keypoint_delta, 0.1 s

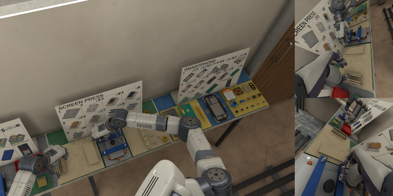R -133 1364 547, -4 100 -1, -98 -4 -19, 3, tips 18 33 107, 18 58 108, 7 45 65, -10 42 58, -22 42 52. L -294 1286 407, 0 100 0, -52 0 -85, 26, tips 15 -26 124, 24 -68 125, 7 -67 125, -10 -41 66, -21 -39 59. Base. Camera 1404, 7 86 51, 100 -8 0

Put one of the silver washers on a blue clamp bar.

R500501500505500501496500499t500499500i500501500m500500500r500500500l500500500 L500500500502500504498500496t500500500i500500500m500500500r500500500l500500500 B500500500
